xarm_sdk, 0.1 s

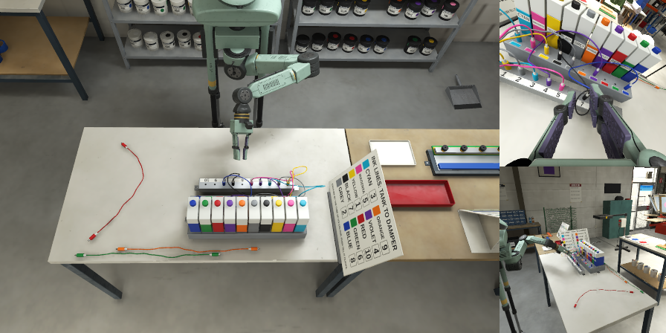R 747 6 161, 80 -4 -60, 21 -92 34, 24. Base. Camera 1550 -20 1434, -51 4 -86, 3 100 3
arm.set_servo_cartesian([747.4, 6.2, 161.3, 150.9, -46.3, 35.0])
arm.set_gripper_position(167)
base.move(0.0, 0.0, 0.0)

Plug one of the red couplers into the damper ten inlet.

arm.set_servo_cartesian([730.5, -54.7, 157.3, 151.4, -38.3, 38.2])
